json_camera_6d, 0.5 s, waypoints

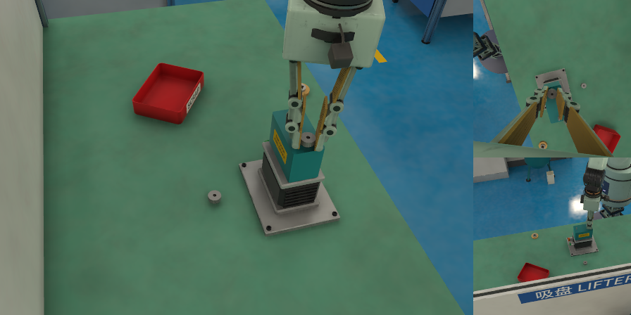R 118 -40 768, -3 68 73, -99 -11 6, 24. Base. Camera 732, 3 -68 -73
{"arm": {"position": [0.118, -0.040, 0.768], "rotation": [-0.119, 0.722, -0.681, -0.992, -0.109, 0.058], "gripper": 0.024}, "base": [0.000, 0.000, 0.000]}

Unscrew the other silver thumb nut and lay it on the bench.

{"arm": {"position": [0.117, -0.040, 0.769], "rotation": [0.640, 0.576, -0.509, -0.768, 0.450, -0.456], "gripper": 0.018}, "base": [0.000, 0.000, 0.000]}
